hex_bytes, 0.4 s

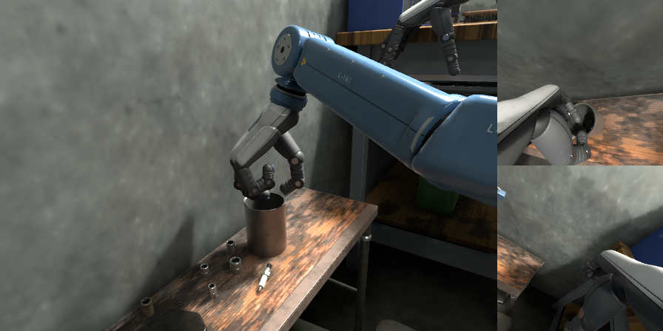R 415 102 851, 0 100 0, -73 0 68, 136, tips 21 -15 175, 30 148 177, 6 149 178, -18 150 173, -40 147 146. L 37 305 588, 27 96 -3, 96 -27 -11, 9, tips 24 -45 155, 25 -88 157, 9 -62 105, -14 -57 93, -31 -56 84. Camera 909, -2 37 93, 100 7 0

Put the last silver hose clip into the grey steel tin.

8008008008008008000008008008008008008008008008008008008008008008006BEAA855BA1180D7FCC757F38878197F5781816800800800800800800800800800
